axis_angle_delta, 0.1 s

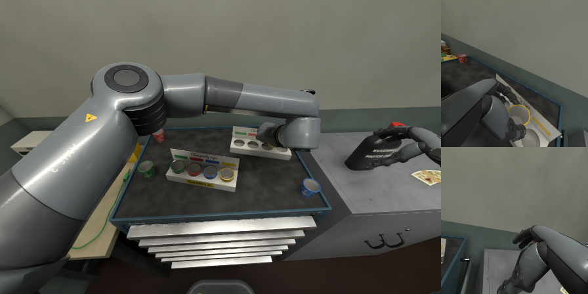R 452 -481 157, 52 18 -84, 80 -45 40, 88, tips 16 -6 123, 28 99 124, 6 99 125, -17 98 121. L 569 -202 109, 50 -48 -73, -60 -79 11, 25, tips 16 -16 123, 26 -71 125, 6 -44 67, -13 -42 60. Camera 133 0 464, 73 0 -69, 0 -100 0

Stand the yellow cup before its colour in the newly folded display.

right position: 0.0 0.0 0.0; rotation: 0.58 -0.70 0.42 0.1; gripper: 8.8; thumb: 0.0 0.0 0.0; index: 0.0 0.0 0.0; middle: 0.0 0.0 0.0; ring: 0.0 0.0 0.0
left position: -0.2 -3.5 -0.4; rotation: -0.65 -0.66 -0.38 0.3; gripper: 1.0; thumb: 0.1 -0.4 0.0; index: 0.0 0.5 -0.1; middle: 0.0 0.0 0.1; ring: 0.0 0.0 0.1
